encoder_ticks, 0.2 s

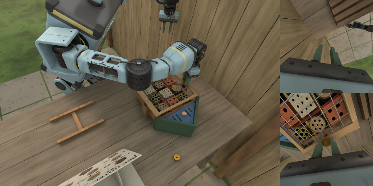R joints 119 15 -93 68 93 -89 -152, 600 -83 943, 0 0 -100, -43 90 0, 25. L joints 122 57 -85 117 97 -97 -25, 443 267 1001, 1 1 -100, -100 -8 -1, 26. Torso joints 411. Base. Camera 490 -797 1651, -12 62 -77, 98 22 2
3397,2223,993,2827,3104,1038,315,25,3436,2700,1081,3383,3147,941,1764,26,411,0,0,2048

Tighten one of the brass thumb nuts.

3402,2223,986,2831,3110,1042,569,12,3436,2701,1081,3384,3148,940,1764,26,411,0,0,2048
